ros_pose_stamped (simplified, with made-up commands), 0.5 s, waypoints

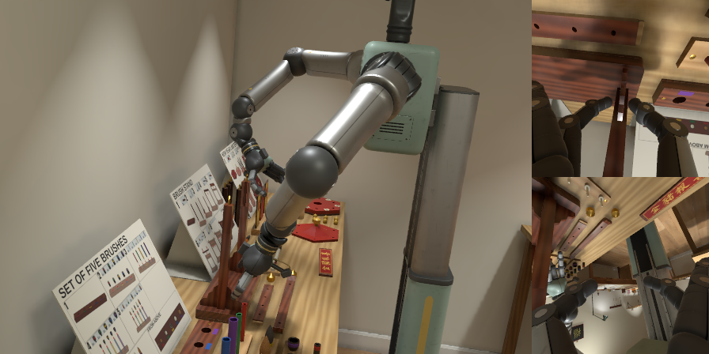R 363 -154 260, -59 41 -70, -64 -76 10, 60, tips 0 -39 137, 23 99 132, 0 38 139, -23 98 133. L 389 211 85, 43 -7 -90, 1 100 -7, 21, tips 0 20 144, 23 -100 131, 0 -18 146, -23 -102 130. Base. Camera 158 1508 743, 13 -96 -25, -98 -16 9
right_pose: {position: {x: 0.3634, y: -0.1540, z: 0.2604}, orientation: {x: -0.858, y: 0.334, z: 0.379, w: 0.089}}
right_gripper: {position: 0.0596}
right_thumb: {thumb_x: 0.0000, thumb_y: -0.0393, thumb_z: 0.1365}
right_index: {index_x: 0.0230, index_y: 0.0994, index_z: 0.1320}
right_middle: {middle_x: 0.0000, middle_y: 0.0380, middle_z: 0.1386}
right_ring: {ring_x: -0.0230, ring_y: 0.0981, ring_z: 0.1331}
left_pose: {position: {x: 0.3891, y: 0.2113, z: 0.0850}, orientation: {x: -0.003, y: 0.975, z: -0.036, w: 0.219}}
left_gripper: {position: 0.0212}
left_thumb: {thumb_x: 0.0000, thumb_y: 0.0204, thumb_z: 0.1445}
left_index: {index_x: 0.0230, index_y: -0.1001, index_z: 0.1315}
left_middle: {middle_x: 0.0000, middle_y: -0.0185, middle_z: 0.1460}
left_ring: {ring_x: -0.0230, ring_y: -0.1017, ring_z: 0.1299}
base: {forward: 0.0000, left: 0.0000, turn_left: 0.000}

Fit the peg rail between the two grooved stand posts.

right_pose: {position: {x: 0.3629, y: -0.1535, z: 0.2607}, orientation: {x: -0.858, y: 0.334, z: 0.379, w: 0.089}}
right_gripper: {position: 0.0597}
right_thumb: {thumb_x: 0.0000, thumb_y: -0.0395, thumb_z: 0.1365}
right_index: {index_x: 0.0230, index_y: 0.1032, index_z: 0.1283}
right_middle: {middle_x: 0.0000, middle_y: 0.0380, middle_z: 0.1388}
right_ring: {ring_x: -0.0230, ring_y: 0.1016, ring_z: 0.1297}
left_pose: {position: {x: 0.3476, y: 0.1744, z: 0.1182}, orientation: {x: -0.003, y: 0.988, z: -0.029, w: 0.152}}
left_gripper: {position: 0.0063}
left_thumb: {thumb_x: 0.0000, thumb_y: 0.0119, thumb_z: 0.1452}
left_index: {index_x: 0.0230, index_y: -0.1019, index_z: 0.1298}
left_middle: {middle_x: 0.0000, middle_y: -0.0098, middle_z: 0.1470}
left_ring: {ring_x: -0.0230, ring_y: -0.1030, ring_z: 0.1289}
base: {forward: 0.0000, left: -0.0001, turn_left: 0.000}
